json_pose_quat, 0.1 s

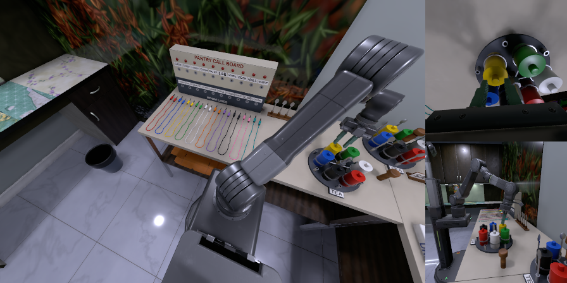R 487 -415 125, -25 5 -97, -21 -98 0, 31. Base. Camera -101 24 699, 53 21 -82, 37 -93 0
{"arm": {"position": [0.487, -0.415, 0.125], "rotation": [0.013, -0.986, 0.105, 0.126], "gripper": 0.031}, "base": [0.000, 0.000, 0.000]}

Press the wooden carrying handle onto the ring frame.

{"arm": {"position": [0.484, -0.431, 0.144], "rotation": [0.011, -0.987, 0.114, 0.114], "gripper": 0.064}}
